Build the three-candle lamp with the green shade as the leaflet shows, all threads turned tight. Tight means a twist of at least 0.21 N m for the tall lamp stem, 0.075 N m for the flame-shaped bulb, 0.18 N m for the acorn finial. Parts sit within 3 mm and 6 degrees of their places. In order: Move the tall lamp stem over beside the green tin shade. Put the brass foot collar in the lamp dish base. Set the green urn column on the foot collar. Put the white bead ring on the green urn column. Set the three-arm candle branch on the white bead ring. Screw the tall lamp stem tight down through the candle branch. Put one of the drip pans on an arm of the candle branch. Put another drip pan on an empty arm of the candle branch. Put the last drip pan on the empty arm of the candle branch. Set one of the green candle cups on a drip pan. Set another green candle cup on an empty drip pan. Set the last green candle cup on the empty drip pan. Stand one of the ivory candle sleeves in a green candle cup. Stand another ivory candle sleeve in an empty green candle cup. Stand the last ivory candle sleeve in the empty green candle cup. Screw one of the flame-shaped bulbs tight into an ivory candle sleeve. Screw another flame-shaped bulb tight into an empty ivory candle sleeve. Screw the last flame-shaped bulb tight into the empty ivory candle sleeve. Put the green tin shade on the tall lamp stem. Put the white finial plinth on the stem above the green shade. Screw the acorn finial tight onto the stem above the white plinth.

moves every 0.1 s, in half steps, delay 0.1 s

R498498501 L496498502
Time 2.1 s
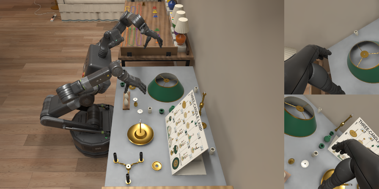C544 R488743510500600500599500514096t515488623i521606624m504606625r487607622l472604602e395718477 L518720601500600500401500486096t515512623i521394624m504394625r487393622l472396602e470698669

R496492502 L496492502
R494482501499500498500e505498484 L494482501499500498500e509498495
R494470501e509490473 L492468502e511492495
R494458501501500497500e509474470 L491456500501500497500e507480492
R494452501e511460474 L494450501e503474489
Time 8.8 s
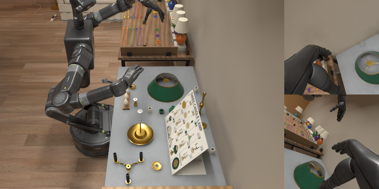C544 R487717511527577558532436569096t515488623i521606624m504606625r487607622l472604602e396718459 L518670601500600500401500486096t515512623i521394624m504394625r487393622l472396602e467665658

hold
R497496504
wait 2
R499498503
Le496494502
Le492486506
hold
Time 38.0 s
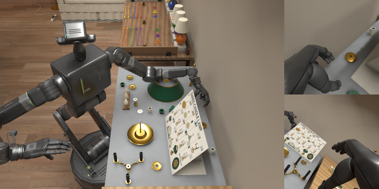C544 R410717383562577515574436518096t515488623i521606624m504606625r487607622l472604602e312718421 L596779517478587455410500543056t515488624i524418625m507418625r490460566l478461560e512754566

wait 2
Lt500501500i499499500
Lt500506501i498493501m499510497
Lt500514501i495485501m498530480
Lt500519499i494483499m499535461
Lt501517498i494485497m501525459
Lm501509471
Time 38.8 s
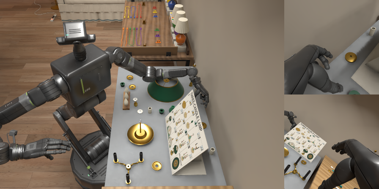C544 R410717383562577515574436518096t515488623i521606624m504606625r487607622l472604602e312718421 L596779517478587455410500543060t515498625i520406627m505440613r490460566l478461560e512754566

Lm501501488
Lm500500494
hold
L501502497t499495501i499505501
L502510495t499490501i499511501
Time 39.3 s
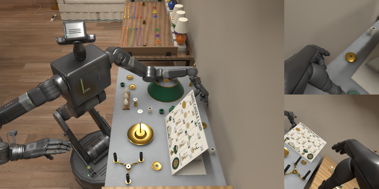C544 R410717383562577515574436518096t515488623i521606624m504606625r487607622l472604602e312718421 L596779517478587455410500543072t515512623i516394624m506456574r490460566l478461560e512754566

L502526483t500488501i500511501
L503546467497500499500t500489499i500512496
L507552452t500489493i500513488
L508542442t500490489i500507493
L510528436t500496494i500504493
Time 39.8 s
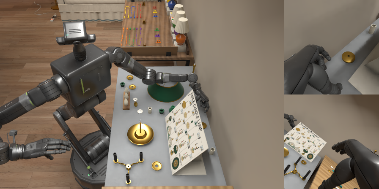C544 R410717383562577515574436518096t515488623i521606624m504606625r487607622l472604602e312718421 L597789509478586454410500543042t515493621i515417617m506456574r490460566l478461560e512756561

L509520435t500497494i500501497
L510514441t500498499i500503498
L507510449t500499497i500500499
L506506463
L505504479
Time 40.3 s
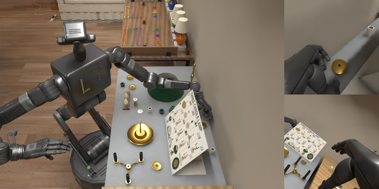C544 R410717383562577515574436518096t515488623i521606624m504606625r487607622l472604602e312718421 L599793494478586454410500543036t515488613i515419613m506456574r490460566l478461560e514756550

L503502492
hold
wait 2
L501498497
L501498493
L502500481
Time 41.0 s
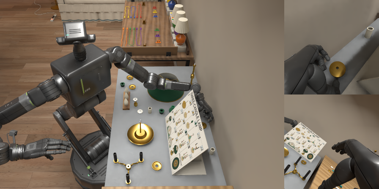C544 R410717383562577515574436518096t515488623i521606624m504606625r487607622l472604602e312718421 L600794492479586454410501543037t515489613i515418613m506456574r490460566l478461560e515756548

L501504475503500501500
L499512476
L500520482
L501528493
L502530499
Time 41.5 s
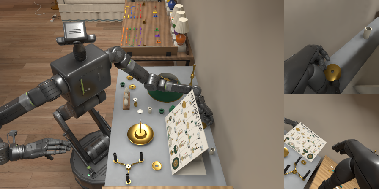C544 R410717383562577515574436518096t515488623i521606624m504606625r487607622l472604602e312718421 L600796487478587455410500543037t515489613i515418613m506456574r490460566l478461560e516755544

L500524500
L500512500
hold
hold
hold
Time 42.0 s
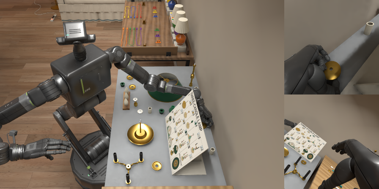C544 R410717383562577515574436518096t515488623i521606624m504606625r487607622l472604602e312718421 L600801486478587455410500543037t515489613i515418613m506456574r490460566l478461560e516755543

L500502500t501495494i501505494
L499506498
L498506496t501496495i501504496
L498506496t500496498i500504499
Lt500495499i500501500
Lt500499500i500501500
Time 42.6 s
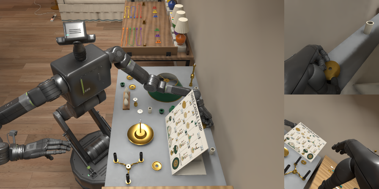C544 R410717383562577515574436518096t515488623i521606624m504606625r487607622l472604602e312718421 L600802486478587455410500543028t516483607i516423608m506456574r490460566l478461560e515755542

Lt500497500i501504499m500500499r500499498l501499499
Lm500500497r500500497l501499498
Lt500496499i501505499r500500497l501500497
Lm500500497r500500497l500500498
Lr500499498l500500498
Lt500495499i500506499m500500498r500499498
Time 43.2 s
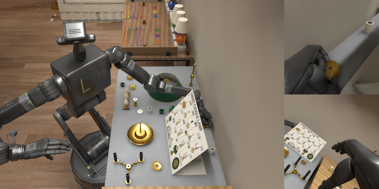C544 R410717383562577515574436518096t515488623i521606624m504606625r487607622l472604602e312718421 L599802486478587455410500543027t517482607i517424607m506456570r490460562l479461557e515755542

hold
L501496502t500494499i501507499m501500498r500499498l500499498
L501490502
L501484502t500492498i501508498m500500497r499499498l500499498
L503480505t501491498i501509497r499499498
